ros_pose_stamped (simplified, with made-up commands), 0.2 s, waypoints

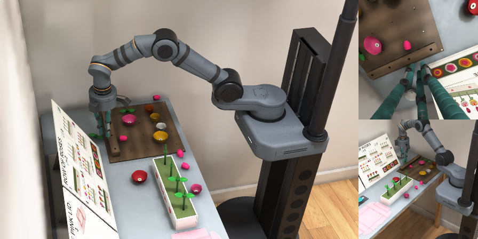R 650 -134 72, -1 -2 -100, -31 95 -2, 18. Base. Camera 821 1331 1332, -23 -74 -63, -96 27 5
pose: {position: {x: 0.6505, y: -0.1336, z: 0.0716}, orientation: {x: 0.157, y: -0.988, z: 0.010, w: 0.007}}
gripper: {position: 0.0184}
base: {forward: 0.0000, left: 0.0000, turn_left: 0.000}

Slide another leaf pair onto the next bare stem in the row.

pose: {position: {x: 0.6760, y: -0.1751, z: 0.0545}, orientation: {x: 0.071, y: -0.997, z: 0.006, w: 0.003}}
base: {forward: 0.0000, left: 0.0001, turn_left: 0.000}
